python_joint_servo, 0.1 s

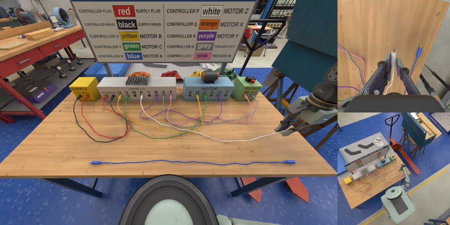R joints 105 104 -79 87 102 -101 65, 502 -474 94, 1 -3 -100, -98 -18 0, 12. Torso joints 587. Base. Head 0 46. Camera 236 0 477, 69 0 -72, 0 -100 0
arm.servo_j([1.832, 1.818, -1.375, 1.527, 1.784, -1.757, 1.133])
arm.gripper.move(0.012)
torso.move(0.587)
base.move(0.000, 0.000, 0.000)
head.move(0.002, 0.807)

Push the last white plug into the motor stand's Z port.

arm.servo_j([1.773, 1.833, -1.357, 1.496, 1.794, -1.779, 1.007])
arm.gripper.move(0.000)
torso.move(0.586)
head.move(0.005, 0.805)
